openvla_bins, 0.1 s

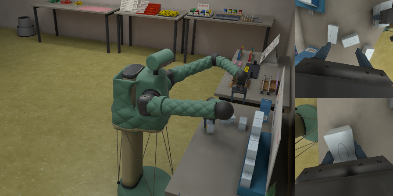R 490 223 2415, -1 89 45, 100 -2 5, 54. L 710 20 2379, -1 89 45, -92 -19 34, 79. Base. Camera 1334, 1 -89 -46

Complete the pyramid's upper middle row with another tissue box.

128 124 119 128 129 129 121 134 138 132 128 126 127 182 128 128 128
